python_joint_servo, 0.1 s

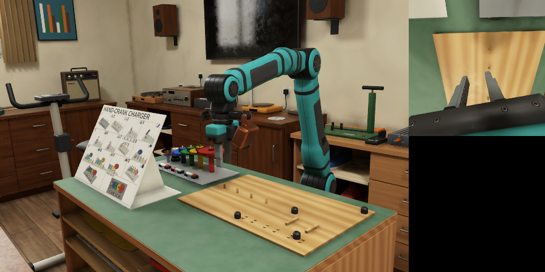R joints -14 13 87 0 81 -91, 765 175 118, 0 0 -100, -97 -26 0, 33. Camera 1467 1043 446, -58 -79 -22, -80 60 -4
arm.servo_j([-0.245, 0.222, 1.513, -0.004, 1.407, -1.588])
arm.gripper.move(0.033)

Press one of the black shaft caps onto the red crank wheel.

arm.servo_j([-0.327, 0.327, 1.417, -0.005, 1.390, -1.541])
